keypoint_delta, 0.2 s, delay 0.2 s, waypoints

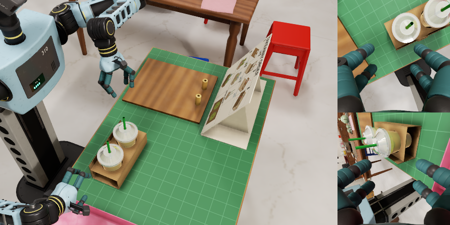R -247 948 501, 30 57 77, -20 82 -54, 59, tips 19 -38 120, 19 38 120, -19 38 120, -19 -38 120. L -154 858 830, 21 95 -25, -76 0 -65, 57, tips 19 37 131, 19 -36 131, -19 -36 131, -19 36 131. Base. Camera 1125, 2 77 64, 100 -2 0

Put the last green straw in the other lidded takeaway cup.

R502499500498502500496501500t500500500i500500501m500500501r500500500 L493477554512498493508499510t500501500i500498500m500498500r500502500 B500500500
